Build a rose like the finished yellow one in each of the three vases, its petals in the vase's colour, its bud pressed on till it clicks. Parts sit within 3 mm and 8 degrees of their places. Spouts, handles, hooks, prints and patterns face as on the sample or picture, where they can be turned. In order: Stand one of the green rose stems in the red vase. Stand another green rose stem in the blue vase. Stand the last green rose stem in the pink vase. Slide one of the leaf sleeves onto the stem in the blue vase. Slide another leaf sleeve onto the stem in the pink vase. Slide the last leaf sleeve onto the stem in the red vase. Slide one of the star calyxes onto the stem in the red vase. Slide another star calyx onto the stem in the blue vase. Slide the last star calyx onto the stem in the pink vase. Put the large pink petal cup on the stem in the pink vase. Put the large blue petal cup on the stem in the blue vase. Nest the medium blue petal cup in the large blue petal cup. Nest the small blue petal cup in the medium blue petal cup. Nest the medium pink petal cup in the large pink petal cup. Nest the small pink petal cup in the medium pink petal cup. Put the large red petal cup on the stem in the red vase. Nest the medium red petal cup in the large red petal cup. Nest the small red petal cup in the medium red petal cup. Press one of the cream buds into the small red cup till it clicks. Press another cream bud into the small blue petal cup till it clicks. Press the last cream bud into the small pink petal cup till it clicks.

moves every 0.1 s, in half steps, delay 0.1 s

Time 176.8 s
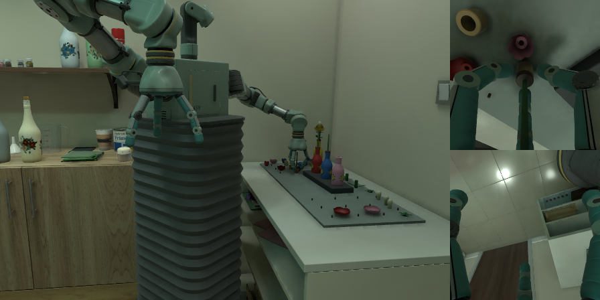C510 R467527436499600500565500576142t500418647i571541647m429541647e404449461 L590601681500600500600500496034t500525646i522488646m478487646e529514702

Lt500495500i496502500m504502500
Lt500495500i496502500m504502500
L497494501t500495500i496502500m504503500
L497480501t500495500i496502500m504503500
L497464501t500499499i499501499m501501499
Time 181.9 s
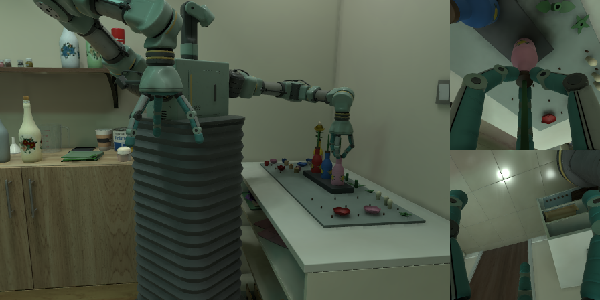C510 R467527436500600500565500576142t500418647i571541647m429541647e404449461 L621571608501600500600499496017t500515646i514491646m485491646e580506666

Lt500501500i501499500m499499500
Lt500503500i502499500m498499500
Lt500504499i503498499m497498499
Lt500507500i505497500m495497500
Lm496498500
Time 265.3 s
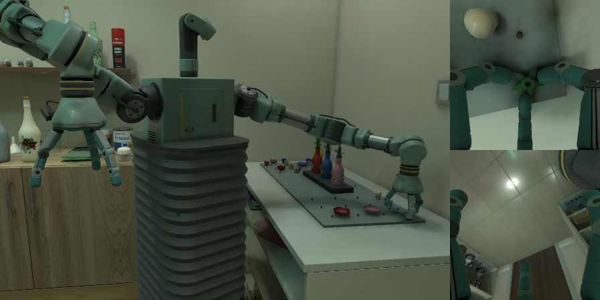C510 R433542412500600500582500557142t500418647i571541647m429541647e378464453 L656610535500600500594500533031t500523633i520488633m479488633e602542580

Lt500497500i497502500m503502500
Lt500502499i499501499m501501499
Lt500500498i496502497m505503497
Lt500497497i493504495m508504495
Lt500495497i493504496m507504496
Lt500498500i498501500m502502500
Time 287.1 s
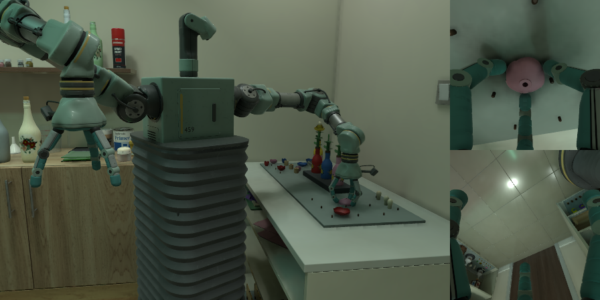C510 R433542412500600500582500557142t500418647i571541647m429541647e378464453 L616606564500600500535500406053t500534646i530483646m470483646e594515623

Lt500498499i497501499m502502499
Lt500497499m502502499
Lt500498500
hold
Li499501500
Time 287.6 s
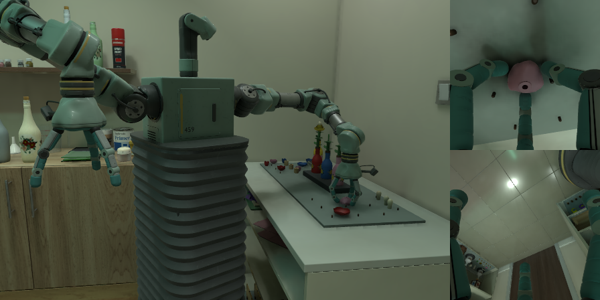C510 R433542412499600500582500557142t500418647i571541647m429541647e378464453 L616606564500600500535500406048t500531646i528484646m472484646e594515623

Lt500499500m502500500
Lm501500501
hold
L499488502
L499478502
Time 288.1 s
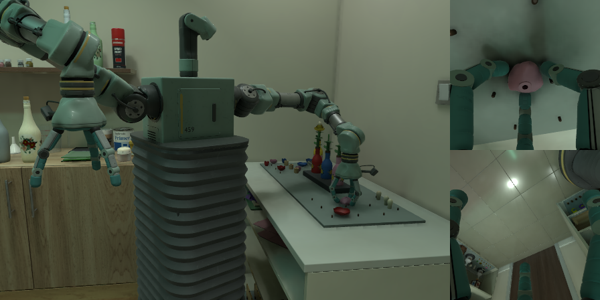C510 R433542412499600500582500557142t500418647i571541647m429541647e378464453 L616606564500600500535500406047t500531646i527484646m473484647e594515623

L499470502
L497468501
L497476501i500500501
hold
hold
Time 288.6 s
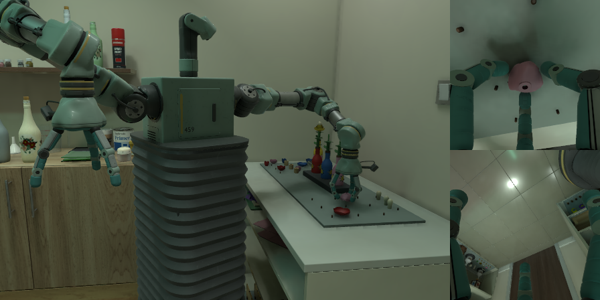C510 R432542412499600500582500557142t500418647i571541647m429541647e378464453 L616601564500600500535500406047t500531646i527484646m473484647e593513624

hold
hold
L501488489
L507478476
L511474453492502498500
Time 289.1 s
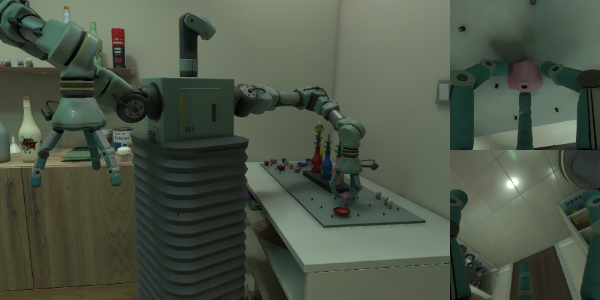C510 R433542412499600500582500557142t500418647i571541647m429541647e378464453 L616600563500600500535500406047t500531646i528484647m473484647e593513624

L515476437483504497500
L517482429471504495500
L518486428461504492500
L516488431455506490500
L515490433451506489500
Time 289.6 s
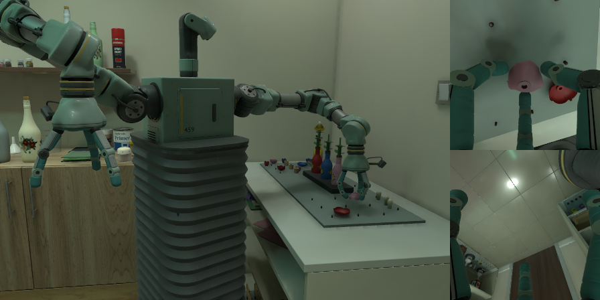C510 R433542412499600500582500557142t500418647i571541647m429541647e378464453 L619597550503599484533484407047t500531646i528484647m473484647e594515622

L517492434451506489500
L517494434451506489500
L518496432451504489500
L518496432450504488500
L518498432450504488500
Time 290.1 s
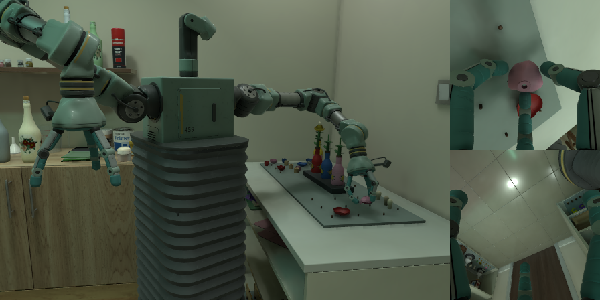C510 R432542412500600500582500557142t500418647i571541647m429541647e378464453 L623596535509588453527452416047t500531646i528484647m473484647e594515623

L515498433450506488500
L515498433452506487500
L514498434454504488500
L513498441459504488500
L512498450465502489500
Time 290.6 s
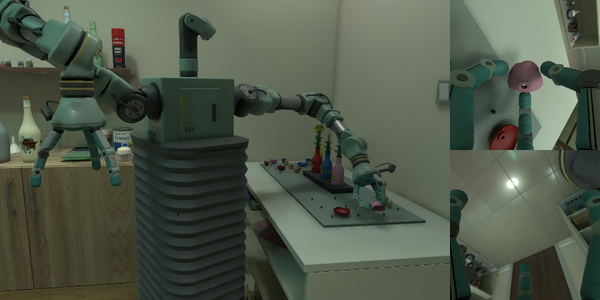C510 R433542412500600500582500557142t500418647i571541647m429541647e378464453 L626595521512566426519425436047t500531646i528484647m473484647e595519621

L513500457469500489500
L512502459471500490500
L513502452465500489500e478608494
L516502447461502487500e465638489
L518502439455500486500e451662477
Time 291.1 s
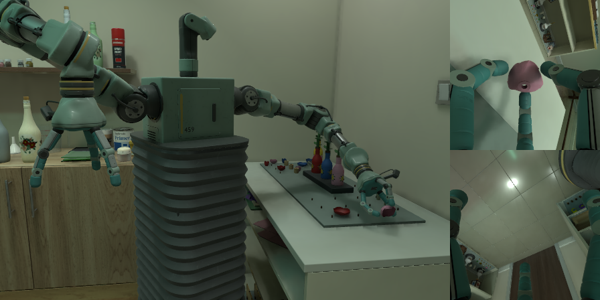C510 R432542412500600500582500557142t500418647i571541647m429541647e378464453 L629595510515547413513412454047t500531646i528484647m473484647e594532618

L520504436453500485500e441674458
L524510426453500485500e441668430
L522514421460500486500e448646406
L516520427471500490500
L510520441
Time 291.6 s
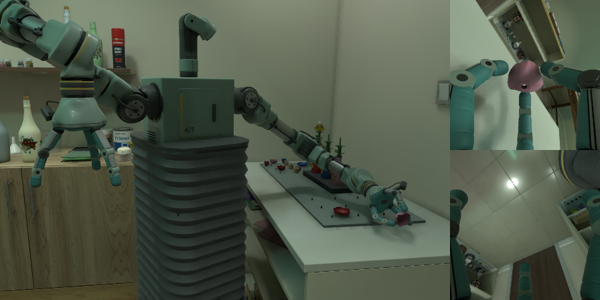C510 R433542412500600500582500557142t500418647i571541647m429541647e378465453 L634597496518518403504402483047t500531646i528484647m473484647e584564609

L505516466
hold
hold
hold
hold
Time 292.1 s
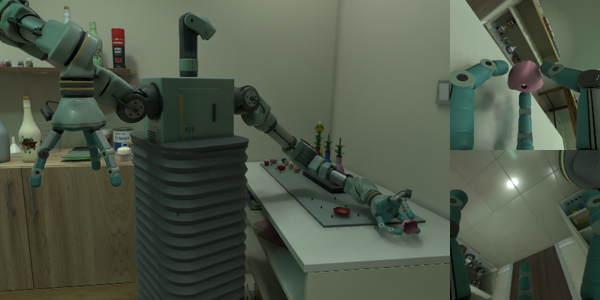C510 R432542412500600500582500557142t500418647i571541647m429541647e378464453 L635600490518513402503401487047t500531646i528484647m473484647e581572600

hold
L499504502
L499510502
L499518502
L499518502
hold
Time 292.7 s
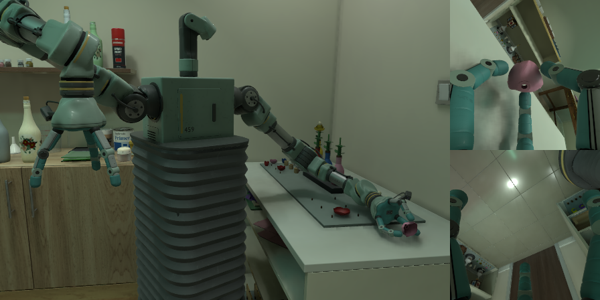C510 R432542412500600500582500557142t500418647i571541647m429541647e378464453 L635602490518513402503401487047t500531646i528484647m473484647e581573599

L499506502
hold
hold
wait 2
Lt500503501i502499500m498499500
Lt500508501i506497500m494496500
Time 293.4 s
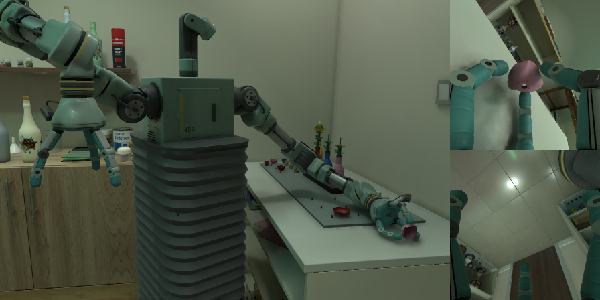C510 R432542412500600500582500557142t500418647i571541647m429541647e378464453 L635603490518513403502401487047t500531646i528484647m473484647e580574598

Lt500510500i508495500m492495500
Lt500508500m493496500
hold
hold
hold
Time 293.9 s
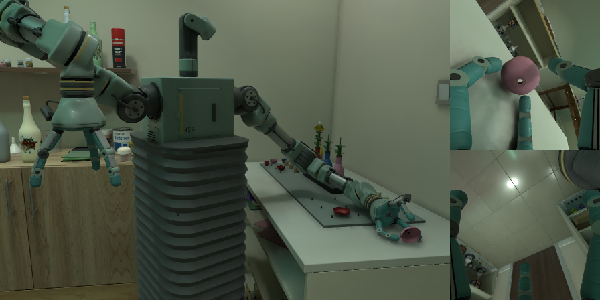C510 R432542412500600500582500557142t500418647i571541647m429541647e378464453 L635603490518513403503401487066t500541647i536479647m465479647e580574598

hold
hold
hold
hold
hold
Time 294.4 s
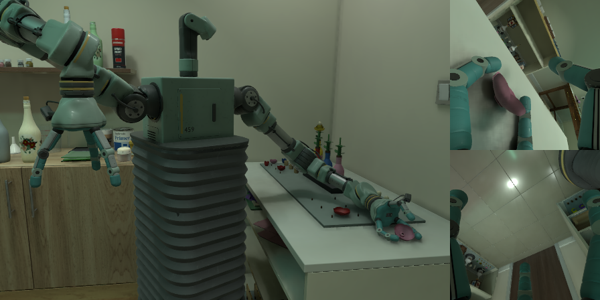C510 R432542412500600500582500557142t500418647i571541647m429541647e378464453 L635603490518513403503401487067t500542647i536479647m464479647e580574598

hold
L498494499
L500484500
L499470502
L499458502
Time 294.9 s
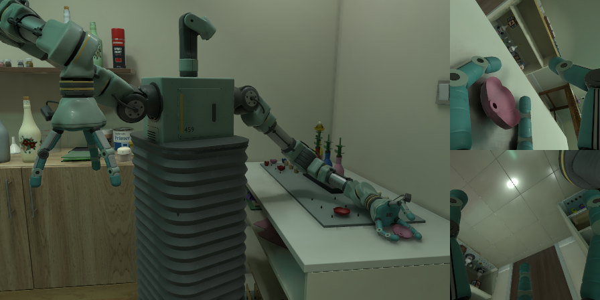C510 R432542412500600500582500557142t500418647i571541647m429541647e378464453 L635603490518513403503401487067t500542647i536479647m464479647e580574598

L499450502
L497446501
L499444502
L497448501
L499454502
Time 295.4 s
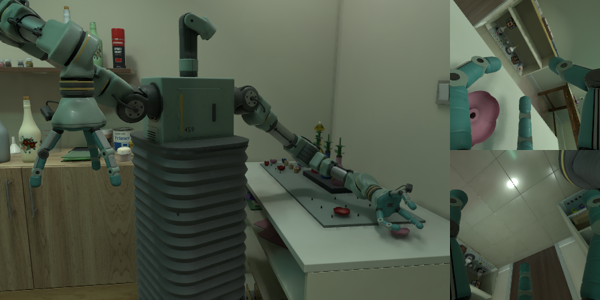C510 R432542412500600500582500557142t500418647i571541647m429541647e378464453 L635594490518513403502401487067t500542647i536479647m464479647e583569602

L499468502
hold
hold
hold
hold
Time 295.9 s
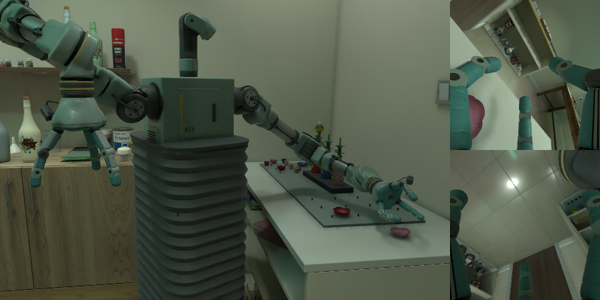C510 R432542412500600500582500557142t500418647i571541647m429541647e378464453 L635588490518513403503401487067t500542647i536479647m464479647e586565604

hold
hold
hold
hold
hold
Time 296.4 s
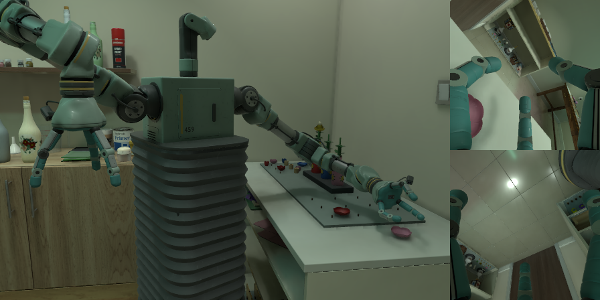C510 R432542412500600500582500557142t500418647i571541647m429541647e378464453 L635588490518513403503401487067t500542647i536479647m464479647e586565604

hold
hold
hold
hold
hold
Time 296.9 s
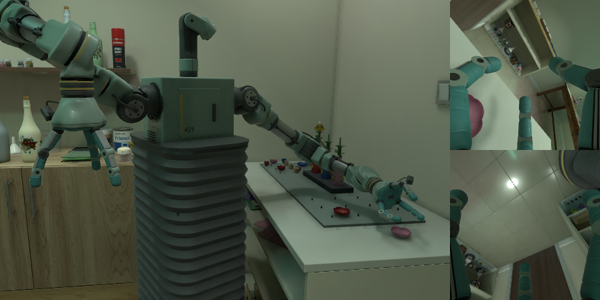C510 R432542412500600500582500557142t500418647i571541647m429541647e378464453 L635588490518513403503401487067t500542647i536479647m464479647e586565604

hold
L499502511t500499500i499500500m501500500
L498504520504500500500
L499506522511500501500
L499504518520500502500
L499502511524500502500
L499500506527500501500
